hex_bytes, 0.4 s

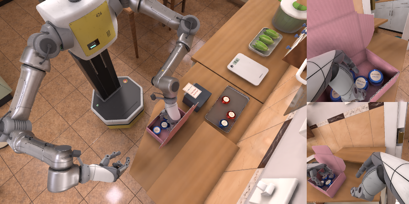R -136 728 87, 40 67 63, 85 0 -53, 16, tips 15 28 134, 17 73 135, 7 47 80, -11 43 71. L 55 853 272, -30 94 -13, -55 -6 83, 31, tips 13 -18 134, 16 -84 136, 7 -47 79, -11 -43 69. Base. Camera 896, -1 90 43, 100 1 0

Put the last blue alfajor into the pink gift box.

800800800800800800D6580080080080080080080080080080080080077A8F048587283F717B2B80080080080080080080080080D800800800800800800
